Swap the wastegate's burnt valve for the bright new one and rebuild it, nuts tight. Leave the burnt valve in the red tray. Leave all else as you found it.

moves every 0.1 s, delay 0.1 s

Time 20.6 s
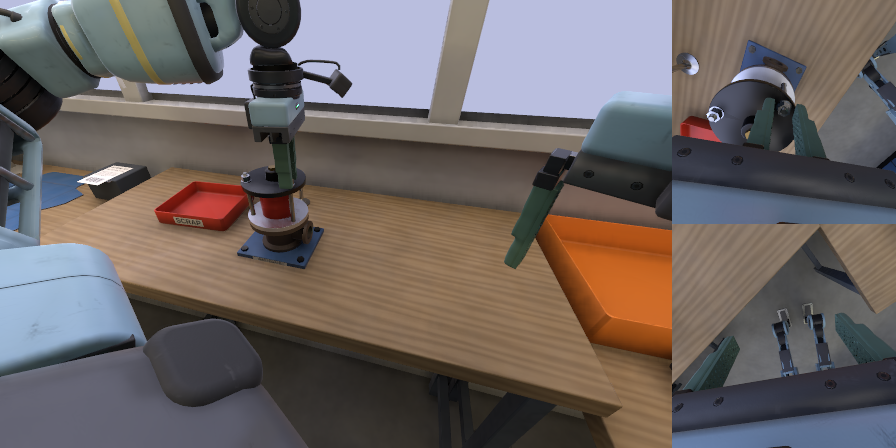C535 R549541284499600500569501428110e587504219 L480551350500600500470500405022e407511330

L500501500500558500500e501509505
L500500500500558500500
L500500500500559500500
L501500500500558500500
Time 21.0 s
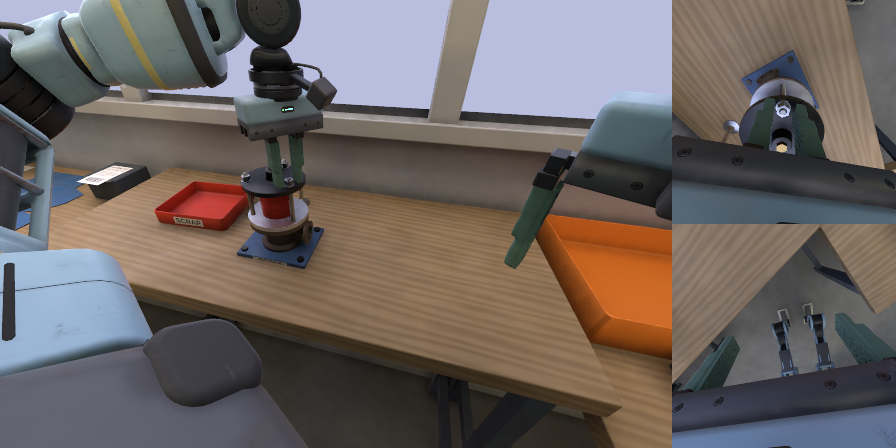C535 R549541284499600500569501428110e587504219 L480551350500600500407500464022e408514331

L500500500500553500500
L500500501500545500478
L500500500500527500500
L500500500500506500500
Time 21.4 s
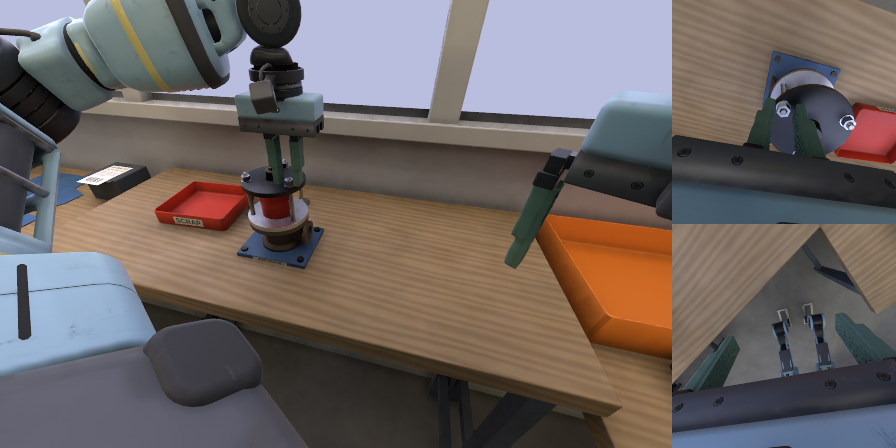C535 R549541284499600500569501428110e587504219 L480551350500600500407500536013e408515332

L500500500500477500500
L500500500500453500500e499499499
L499500500500443500500
L499500500500441500500
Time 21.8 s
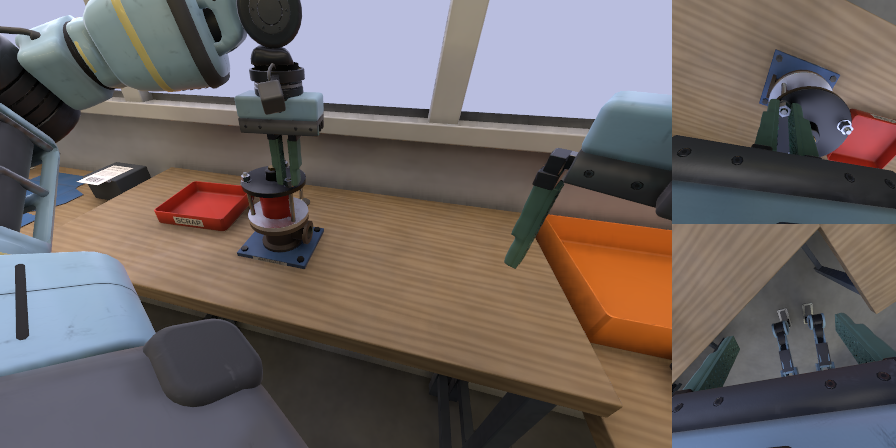C535 R549541284499600500569501428110e587504219 L480551350500600500400500492012e408514332

L500500500500441500500
L500500500500441500500
L500500500500441500500
L500500500500441500500e500494497
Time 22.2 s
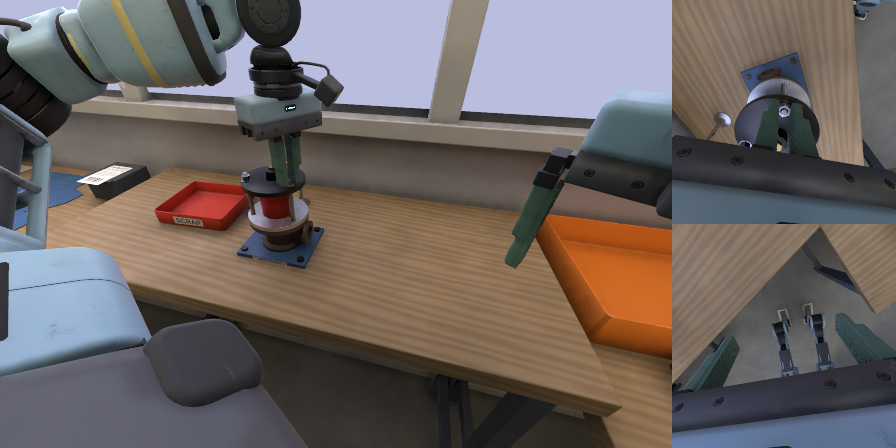C535 R549540284499600500569501428110e587504219 L480551350500600500444500417012e407511330

L500500500500441500500
L500500500500441500500
L500500500500441500500
L500500500500442500500e501493496
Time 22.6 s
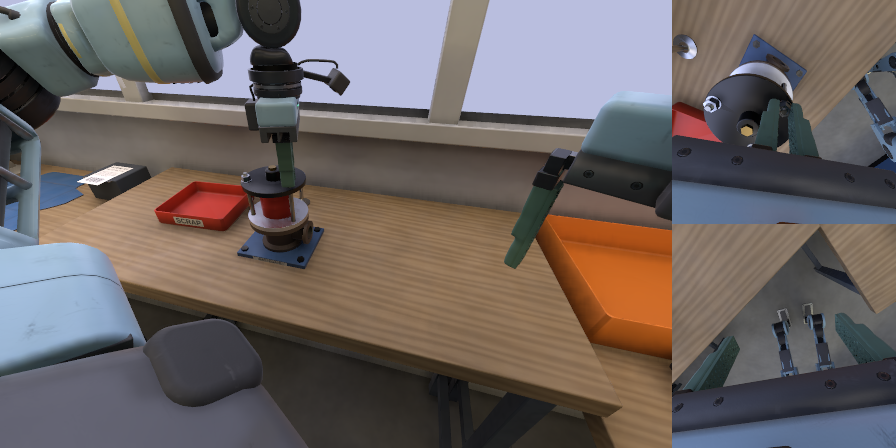C535 R549541284499600500569501428110e587504219 L480551350500600500530500405012e407508328

L500500500500442500500
L500500500500441500500
L500500500500441500500
L500500500500441500500
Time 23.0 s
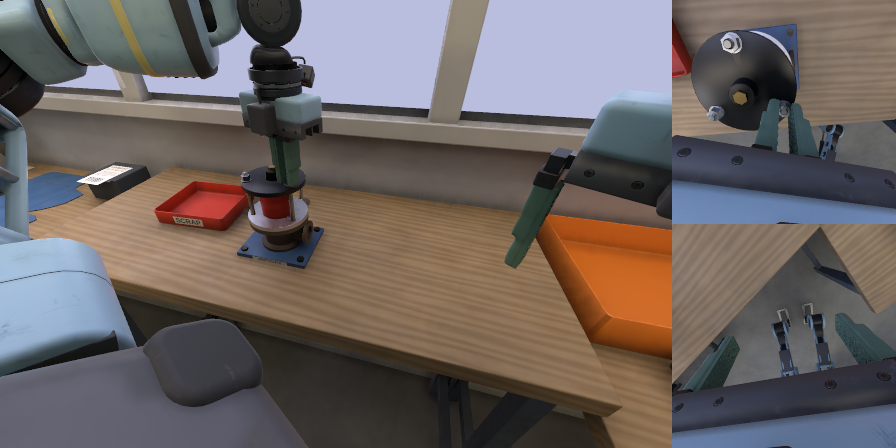C535 R549540284499600500569501428110e587504219 L480551350500600500593500464012e407503325

L500500501500441500500
L499500501500441500500
L499500500500441500500e503487491
L499500500500442500500
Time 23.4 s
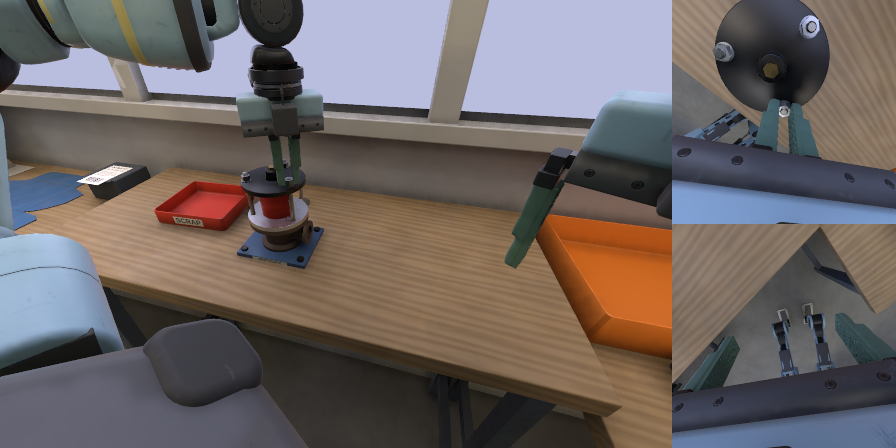C535 R549540284499600500569501428110e587504219 L480551350500600500586500551012e408497321

L499499500500442500500
L499499500500442501500
L499499500500447501500
L499499500500456500510
